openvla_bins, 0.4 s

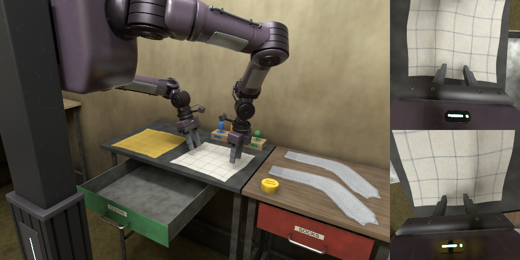R 161 111 1091, -10 91 41, 58 -28 76, 40. L 0 67 1197, 29 95 13, -58 28 -76, 41. Base. Camera 1327, 1 -93 -36

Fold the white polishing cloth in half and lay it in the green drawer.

128 131 129 128 128 128 93 128 131 130 128 128 128 94 128 128 128
